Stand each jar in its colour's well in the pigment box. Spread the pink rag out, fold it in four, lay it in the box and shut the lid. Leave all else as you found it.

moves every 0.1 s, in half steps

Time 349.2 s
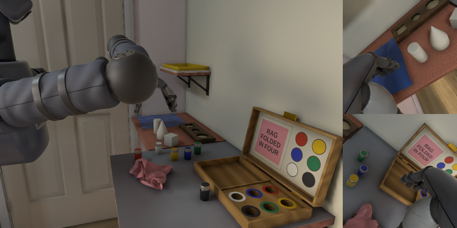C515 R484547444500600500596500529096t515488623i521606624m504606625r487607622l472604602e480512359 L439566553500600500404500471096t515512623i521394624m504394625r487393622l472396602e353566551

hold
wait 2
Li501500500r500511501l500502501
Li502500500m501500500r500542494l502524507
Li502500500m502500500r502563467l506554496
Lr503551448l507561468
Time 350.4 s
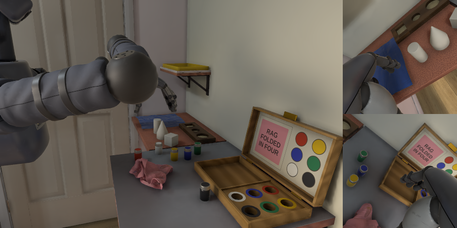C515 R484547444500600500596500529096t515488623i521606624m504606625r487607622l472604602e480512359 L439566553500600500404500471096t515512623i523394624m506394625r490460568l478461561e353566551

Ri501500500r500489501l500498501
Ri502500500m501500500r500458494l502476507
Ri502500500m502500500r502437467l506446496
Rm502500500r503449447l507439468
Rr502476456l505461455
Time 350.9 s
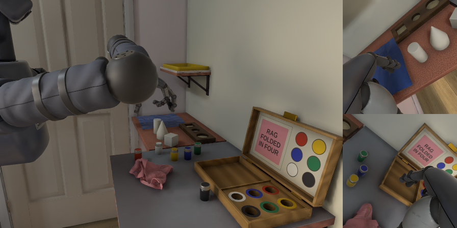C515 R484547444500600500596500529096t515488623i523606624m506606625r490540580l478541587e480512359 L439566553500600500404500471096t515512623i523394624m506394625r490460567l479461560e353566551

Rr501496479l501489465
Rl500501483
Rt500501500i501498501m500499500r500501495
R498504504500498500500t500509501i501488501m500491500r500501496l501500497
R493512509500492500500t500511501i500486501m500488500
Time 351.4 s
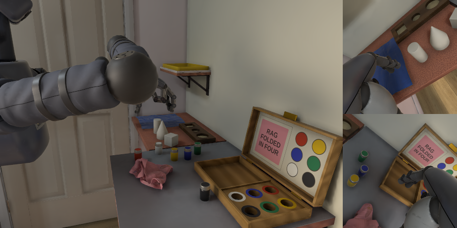C515 R483547445500600500596500529096t515490624i524602626m506604625r490540567l479539560e480512360 L439566553500600500404500471096t515512623i523394624m506394625r490460567l479461560e353566551

R484526519500484500500t500515501i500488500m500488500
R477540530500476500500t500512500i500490499m500488500
R472550540500468500500t500513500i500489500m500488500
R468554543500466500500t500514500i500488500m500488500
R468556545500466500500t500513500i500489500m500488500
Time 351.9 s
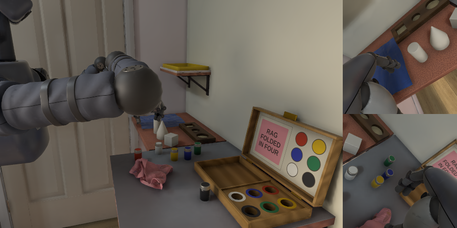C515 R477558453500600499586500551056t515511624i524581625m506584625r490540566l479539560e481518364 L439566553500600500404500471096t515512623i523394624m506394625r490460567l479461560e353566551

R468556545502464500500i500495500m500493500
R468556543502464500500t500502500i500496500m500495500
R468556543500466500500t500498500i500499500m500499500
R468556543500466500500t501509498i499493499m500494498r500500498l500500499
R470558544502464500500t500502500i500499500m500498500r500500499
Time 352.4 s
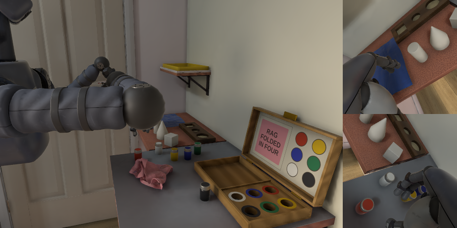C515 R468576467500600499561500579036t516522624i523572625m506573624r490540565l479539559e482528371 L439566553500600500404500471096t515512623i523394624m506394625r490460567l479461560e353566551

R473558536502466500500t501511498i500494499m500494499r500500499l500500499
R482558524500468500500t499497501i500503501m500501501r500500501l500500501
R491550513500474500500l500500501
R496536504502484500500
R498518500502492500500
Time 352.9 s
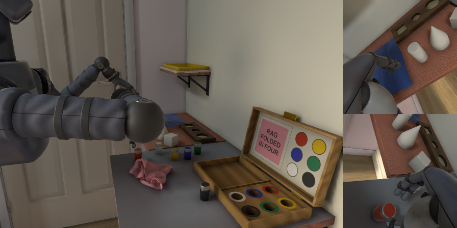C515 R464589472500600500541500591038t515521624i523574626m506573625r490540566l479539560e482536374 L439566553500600500404500471096t515512623i523394624m506394625r490460567l479461560e353566551

R500506500t500499500
hold
hold
R500500498
R500512498
R500526498
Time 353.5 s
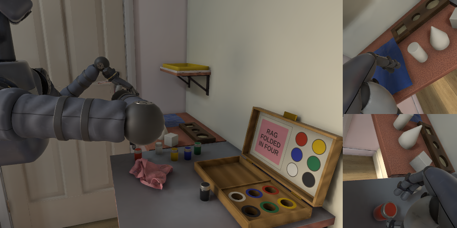C515 R464590472500600500540500591039t515520624i523574626m506573625r490540566l479539560e482538373 L439566553500600500404500471096t515512623i523394624m506394625r490460567l479461560e353566551

R500532500
R500530500
hold
R500504498
hold
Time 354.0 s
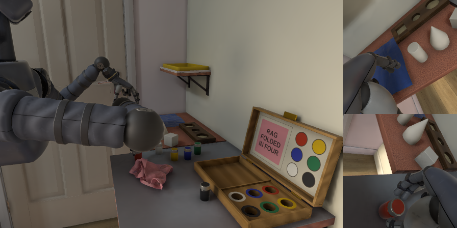C515 R464596472500600500540500591039t515520624i523574626m506573625r490540566l479539560e482541373 L439566553500600500404500471096t515512623i523394624m506394625r490460567l479461560e353566551

Rt500509500i500490500m500492500
Rt500512500i500486500m500488500
Rt500512500i500490500m500488500
Rt500499500i500498499m500495500
Rt501506498i500495498m500499498r500500499l500500499
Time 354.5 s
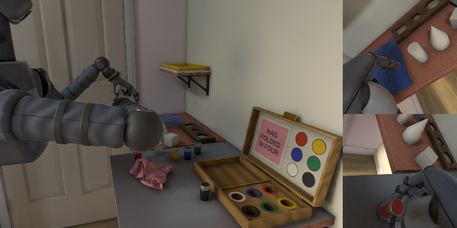C515 R464596472500600500541500591024t515526625i524565626m506565626r490540566l479539560e482541373 L439566553500600500404500471096t515512623i523394624m506394625r490460567l479461560e353566551

Rt501513496i499493497m500497497r500500497l500500497
Rt502518495i499492498m500495497l501500497
Rr500500497
R498492500i499491498r500500497l501501497
R498478500500502500500t502515496m500494498
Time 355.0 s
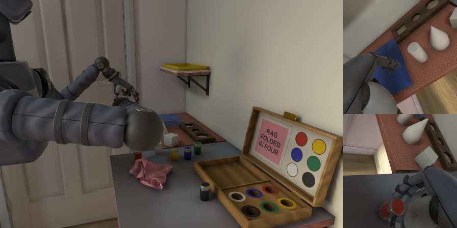C515 R464595472500600500541500591023t515528624i524565626m506565625r490540562l479539556e482541373 L439566553500600500404500471096t515512623i523394624m506394625r490460567l479461560e353566551

R502454500500508500500r500500497
R506428497500514500500r500500497l500500498
R525428486500516500500
R557450467500518500500r500501497l500500498
R582474453500520500500
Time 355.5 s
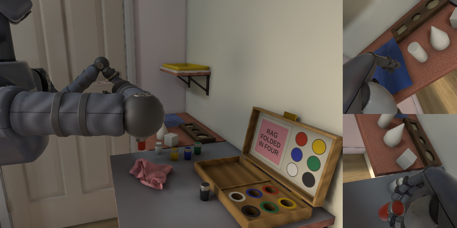C515 R470580469500600500552499586021t515528624i524562625m506566625r490540558l479540553e482532369 L439566553500600500404500471096t515512623i523394624m506394625r490460567l479461560e353566551

R591490448500520502500
R593496448500518500500t501512497i499496499r499501499l500501499
R593500450498518500500t500510498i499497499m500494498
R591500450498518500500r500501499
R591500450500516500500r500502499l500501499
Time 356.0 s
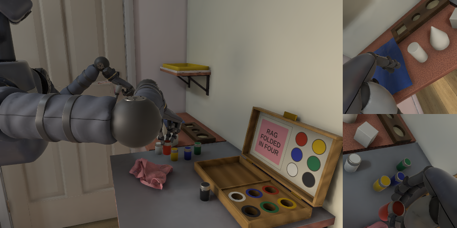C515 R493579456500600500565501576021t516528624i524562625m506566625r490541557l478541552e481531355 L439566553500600500404500471096t515512623i523394624m506394625r490460567l479461560e353566551

R593500448500516498500
R593500448500518498500
R591500448500518500500
R591500450500518500500
R591500450500518500500
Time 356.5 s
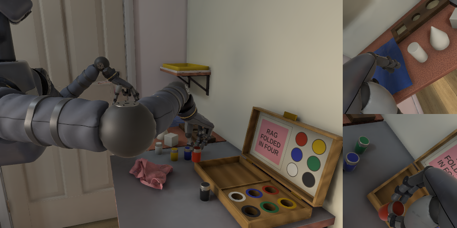C515 R521579440500600500578500563021t515528625i524562625m506566625r490543556l478542551e479532347 L439566553500600500404500471096t515512623i523394624m506394625r490460567l479461560e353566551

R591500448500518498500t500512497m500493498
R593498448500518498500t500513496i499496499m500492497
R591498450500518500500t501515496i499495499
R591500450500518500500t501513497i499496499
R591500450500518498500t500514496i499495498
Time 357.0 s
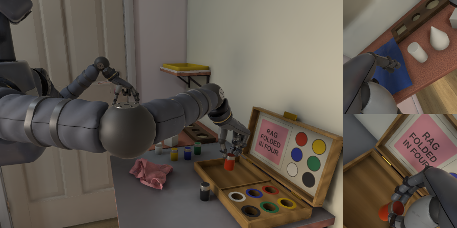C515 R547579425499600500587501549021t516528624i524562626m506566626r490543556l478542551e479532347 L439566553500600500404500471096t515512623i523394624m506394625r490460567l479461560e353566551

R591500450500518498500
R591498450500516498500m500491497
R584508453500518498500
R568528462498518500500
R542538478498514500500
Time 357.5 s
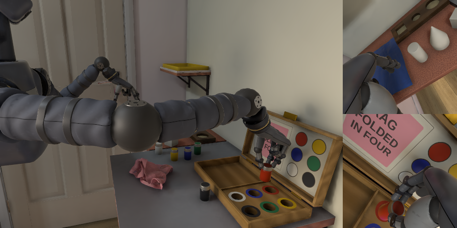C515 R569582412499600500594501534021t515528624i524562625m507566626r490543556l478542551e481534357 L439566553500600500404500471096t515512623i523394624m506394625r490460567l479461560e353566551

R519536492500510498500
R504526498500506498500t500512497i499496499m499492497
Rt500510497i499497499m499493497
hold
Rm500493497
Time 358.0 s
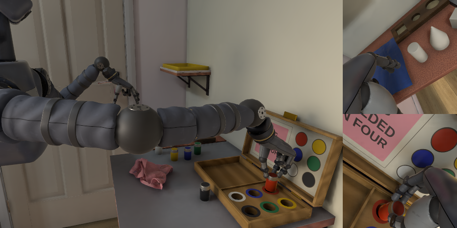C515 R572588411500600500596500529021t515528624i524562625m506566625r490543556l478542551e482536360 L439566553500600500404500471096t515512623i523394624m506394625r490460567l479461560e353566551

hold
R502504500
R504510504
R503518506
R504522502
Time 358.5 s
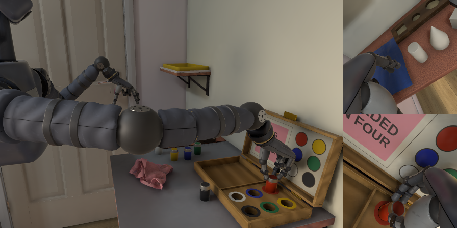C515 R573591412500600500596500529021t515528624i524562625m506566625r490543556l478542551e482537361 L439566553500600500404500471096t515512623i523394624m506394625r490460567l479461560e353566551

R502524500
R500522498
R500516500
hold
R500508498t500513497m500493498
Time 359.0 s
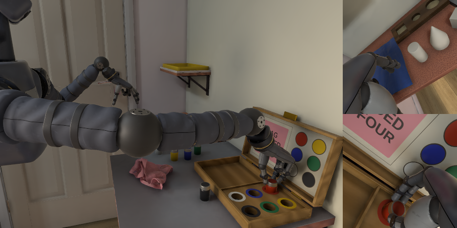C515 R573594412500600500596500529021t515527624i524562625m506565625r490543556l478542551e482539362 L439566553500600500404500471096t515512623i523394624m506394625r490460567l479461560e353566551

Rt500515496
Ri499496500m500492498
R500504498m500492497
R500496498i499496499
R500494498
R500494498t499513497i500497499m500493498
